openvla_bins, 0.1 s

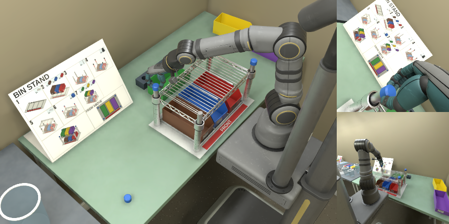R -46 -94 1323, -2 67 75, -90 -34 28, 18, tips 12 24 104, 17 54 104, 4 54 105. Base. Camera 1146, 1 -67 -74

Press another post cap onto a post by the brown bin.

128 127 126 128 128 128 9 127 122 131 128 131 129 127 130 129 128 128 128
